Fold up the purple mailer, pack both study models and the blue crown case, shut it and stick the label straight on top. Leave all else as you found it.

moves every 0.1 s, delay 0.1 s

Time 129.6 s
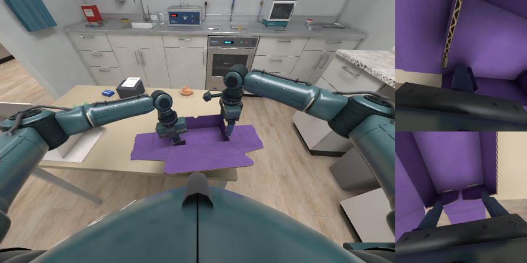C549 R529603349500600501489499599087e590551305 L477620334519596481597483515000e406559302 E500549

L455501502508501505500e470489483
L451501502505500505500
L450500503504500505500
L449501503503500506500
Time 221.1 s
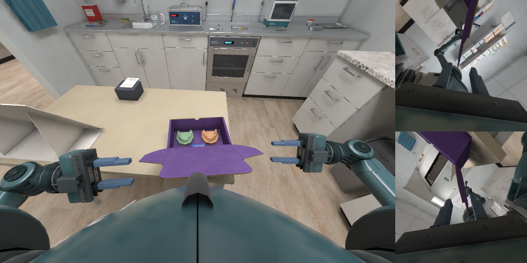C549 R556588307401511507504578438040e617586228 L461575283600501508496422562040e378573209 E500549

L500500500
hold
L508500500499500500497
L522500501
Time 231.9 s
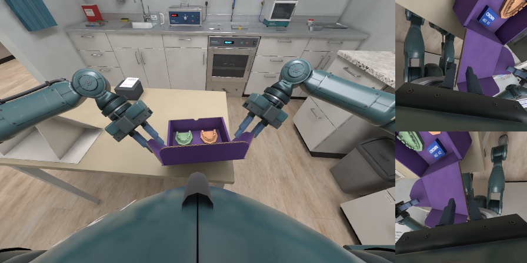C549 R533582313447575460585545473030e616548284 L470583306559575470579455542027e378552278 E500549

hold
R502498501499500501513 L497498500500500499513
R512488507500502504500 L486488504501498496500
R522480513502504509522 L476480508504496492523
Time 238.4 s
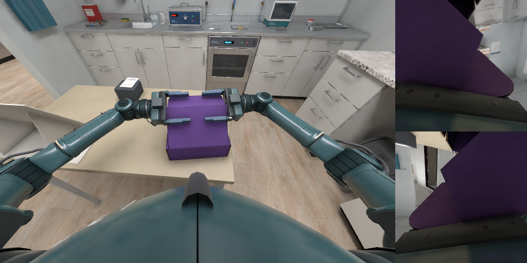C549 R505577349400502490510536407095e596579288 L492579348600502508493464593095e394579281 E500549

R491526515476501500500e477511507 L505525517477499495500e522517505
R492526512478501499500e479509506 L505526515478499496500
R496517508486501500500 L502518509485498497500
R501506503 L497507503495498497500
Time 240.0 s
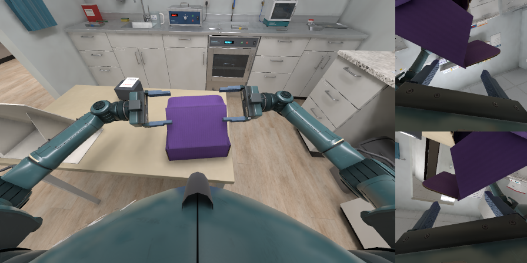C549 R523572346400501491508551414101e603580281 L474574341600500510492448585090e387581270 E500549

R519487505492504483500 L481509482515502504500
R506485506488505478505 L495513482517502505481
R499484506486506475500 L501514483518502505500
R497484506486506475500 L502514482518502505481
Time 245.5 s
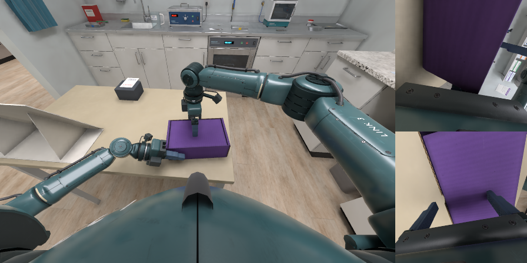C549 R496603351500600501508501400110e561544313 L486616317590542508542409503000e387588257 E500549

R510484495501500500476 L470477484500500497500
R522477498504502500500 L468466485501500495500
R534480504507503500485 L471459492501502495500
R543488510510504500500e542488492 L478462506501509502500
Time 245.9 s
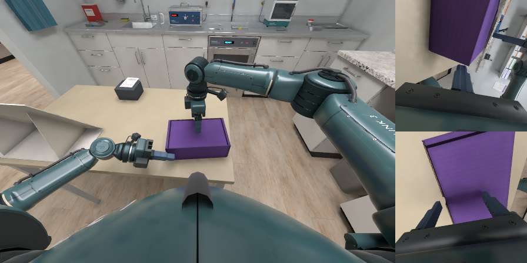C549 R502597349500600503507503400086e567541313 L476607312592538508538408503000e379581249 E500549

R549493514512505499495e544490488 L482469519503516511512
R550494516512506499500e543495485 L482479528504521517500
R551495516512506499494e542496482 L481488531504524520514
R551495515512505499500e540496480 L479492533506525521500
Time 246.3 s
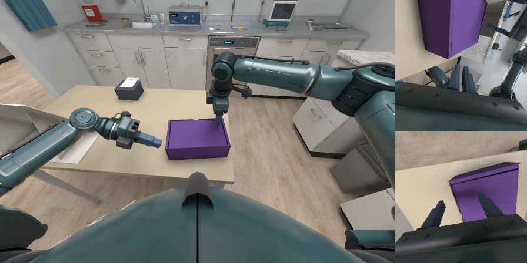C549 R522593354501598520500520402075e586538308 L466593318586550491550414490011e379575261 E500549

R550494515512505499494e536497479 L478492534507525521507
R551493515513506499500e536498476 L477491536510525521500
R552493514513506499495 L478491537512525520506e528468546
R551493514512505499500 L478491537513525518500e522458537
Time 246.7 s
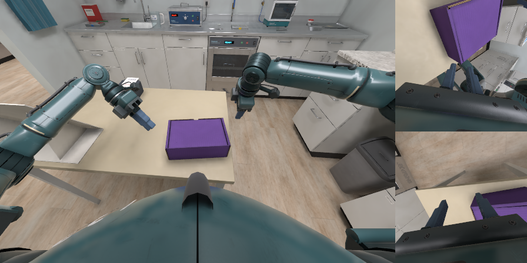C549 R544590361505592538492539408063e603536298 L456589334558576470564435460024e391567286 E500549

R551493514512505498494 L477491538515525517506e519453531
R552494514513506497500 L476491540516526517500e518454523
R552494514513506497495 L477491538516524516500e517458518
R551493514512505497500 L486494524510514510500e510474509
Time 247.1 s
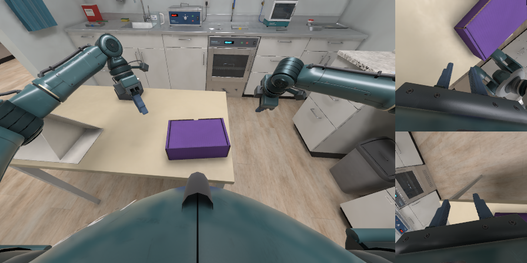C549 R567587367511583555486556418052e615537286 L446585350524593471555463425036e400548300 E500549

R552492514512505496494 L495499509504505504500
R551493513512506496500
R552492513513506497494
R552492513513505497500
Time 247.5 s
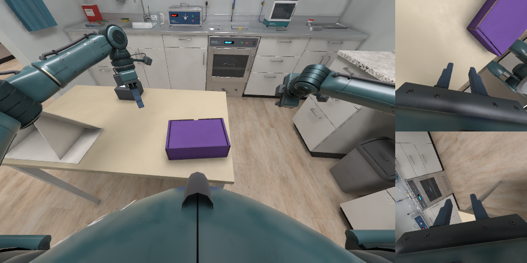C549 R590584373520571568483571431041e623538276 L442583356512597477548474416036e403542303 E500549

R551492513512505496495
R552492513512506496500e507501486
R549493511512506497500e505501489
R529496506507503498500
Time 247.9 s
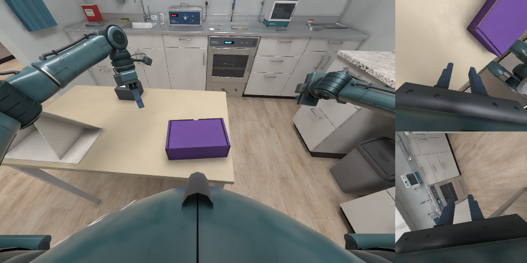C549 R613580379529556578481583448030e627540269 L442583357512597477548474416036e403542303 E500549

R508499502
R500499500
hold
R500500500
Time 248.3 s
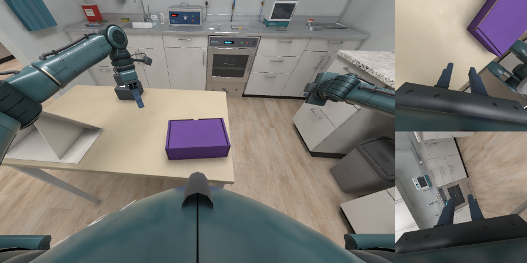C549 R620579381532550580482586453030e627540267 L442583357512597477548474416036e403542303 E500549

hold
hold
B500498503
B499496506
B498494509
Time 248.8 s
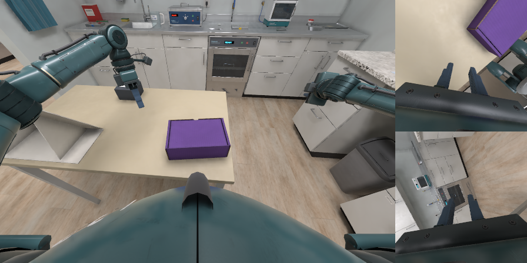C549 R620579381532550580482586453030e627540267 L442583357513597477548474416036e403542303 E500549

B497492512
B497490515
B497488517
B496486520
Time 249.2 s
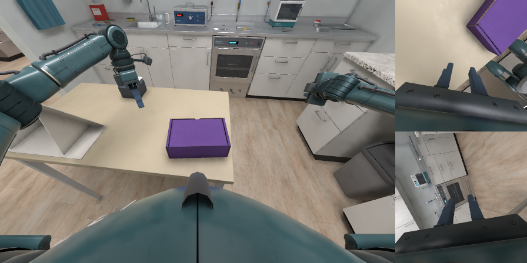C549 R620579381532550580482586453030e627540268 L442583357513597477548474416036e403542303 E500549

B496485523
B495483526
B495481529
B494479531
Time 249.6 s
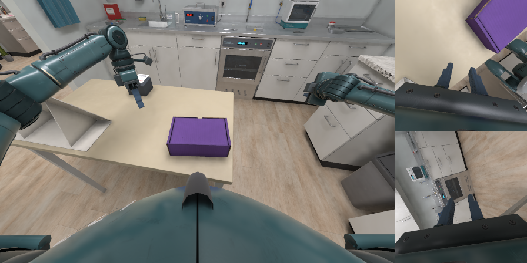C549 R620579381532550580482586453030e627540267 L442583357513597477548474416036e403542303 E500549

B494477533
B494476536
B493475539
B493473541
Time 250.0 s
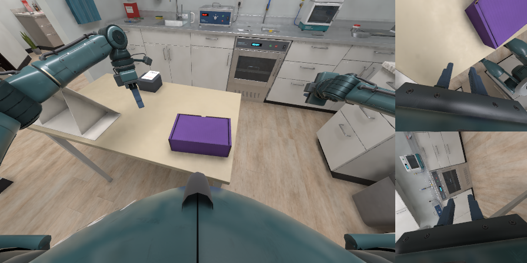C549 R620579381532550580481586453030e627540268 L442583357513597477548474416036e403542303 E500549

B492471543
B492470544
B492469546
B492467548
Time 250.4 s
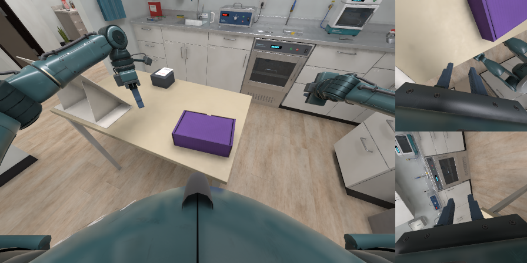C549 R620579381532550580481586453030e627540268 L442583357513597477548474416036e403542303 E500549

B491465551
B491465552
B491465553
B491464554
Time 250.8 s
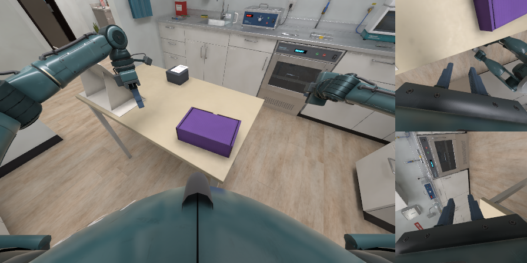C549 R620579381532550580481586453030e627540268 L442583357513597477548474416036e403542303 E500549

B491463555
B491461557
B491460559
B490460559
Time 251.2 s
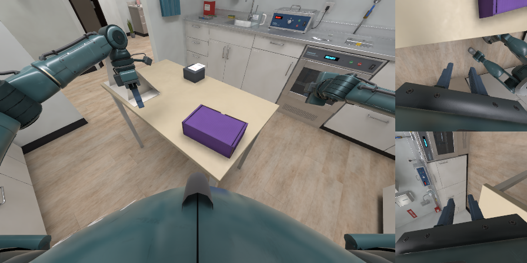C549 R620579381532550580482586453030e627540268 L442583357513597477548474416036e403542303 E500549

B490461558
B490461559
B490460561
B490459560
